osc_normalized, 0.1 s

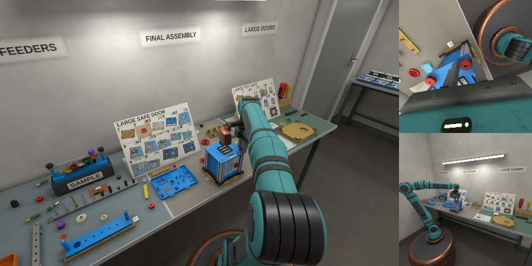R 281 -280 171, 0 0 -100, -88 47 0, 31. Base. Camera -91 412 771, 57 -60 -56, -72 -69 1

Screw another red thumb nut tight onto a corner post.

[0.000, 0.000, 0.000, 0.000, 0.000, 0.000, 0.94, 0.000, 0.000, 0.000]
